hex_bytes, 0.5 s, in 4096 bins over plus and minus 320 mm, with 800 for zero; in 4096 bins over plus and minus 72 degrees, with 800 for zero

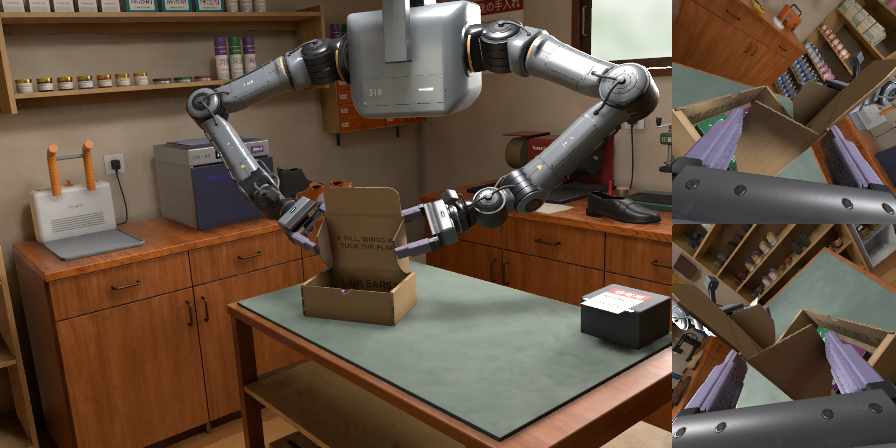R -45 350 1445, 67 26 -70, -69 55 -47, 86. L 112 350 1370, -96 26 8, -7 -54 84, 86. Base. Camera 1359, -2 22 97, 100 7 0

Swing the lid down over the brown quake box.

8248608247FB79D8C516F82279C82B80379B73116C800800800
